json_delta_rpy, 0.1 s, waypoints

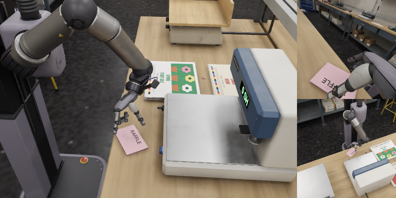R 407 -242 53, 25 -48 -84, -87 -49 2, 61, tips 12 -10 103, 12 89 104, 5 36 62, -9 34 55. Camera 508 -892 683, -5 79 -62, 100 6 0

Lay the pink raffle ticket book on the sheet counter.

{"arm": {"position": {"x": 0.2, "y": -0.1, "z": -15.1}, "thumb": {"thumb_x": 0.0, "thumb_y": -0.2, "thumb_z": 0.0}, "index": {"index_x": -0.1, "index_y": 0.0, "index_z": 0.1}, "middle": {"middle_x": 0.0, "middle_y": 0.3, "middle_z": -0.2}, "ring": {"ring_x": -0.1, "ring_y": 0.7, "ring_z": -0.3}}}
